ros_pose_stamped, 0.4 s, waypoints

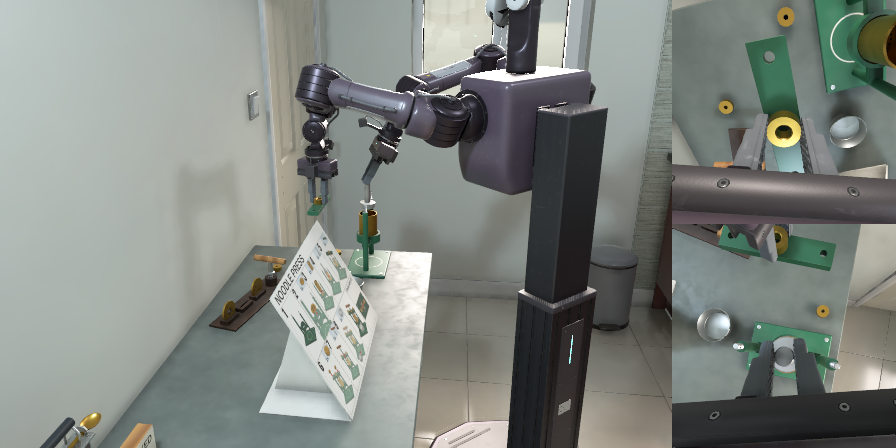R 437 200 277, 21 42 -88, 89 -45 0, 17. L 501 327 225, 0 0 -100, -87 -49 1, 29. Base. Camera -1018 1196 809, 80 -49 -36, -53 -85 -3
right_pose: {position: {x: 0.4374, y: 0.1996, z: 0.2775}, orientation: {x: -0.827, y: -0.506, z: -0.207, w: 0.129}}
right_gripper: {position: 0.0172}
left_pose: {position: {x: 0.5011, y: 0.3269, z: 0.2246}, orientation: {x: 0.863, y: -0.505, z: -0.001, w: 0.003}}
left_gripper: {position: 0.0288}
base: {forward: 0.0000, left: 0.0000, turn_left: 0.000}

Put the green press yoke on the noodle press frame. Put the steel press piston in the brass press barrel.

right_pose: {position: {x: 0.4364, y: 0.1984, z: 0.2461}, orientation: {x: -0.828, y: -0.504, z: -0.208, w: 0.130}}
right_gripper: {position: 0.0000}
left_pose: {position: {x: 0.5003, y: 0.3254, z: 0.2270}, orientation: {x: 0.863, y: -0.505, z: -0.001, w: 0.002}}
left_gripper: {position: 0.0000}
base: {forward: -0.0001, left: 0.0001, turn_left: 0.000}
